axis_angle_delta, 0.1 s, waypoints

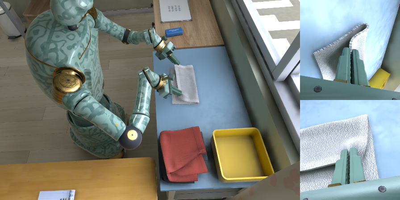R 577 -134 844, 74 -1 -67, 0 -100 2, 3. L 588 67 847, 67 -35 -66, 59 -29 75, 2. Base. Camera 466 -729 1695, -4 55 -83, 100 -3 -6

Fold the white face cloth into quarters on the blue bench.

right position: -1.5 0.0 -0.6; rotation: -0.12 -0.19 -0.97 0.1; gripper: 0.0
left position: -0.9 0.1 -0.6; rotation: -0.35 -0.93 0.04 0.1; gripper: 0.0
base: 0.0 0.0 0.0
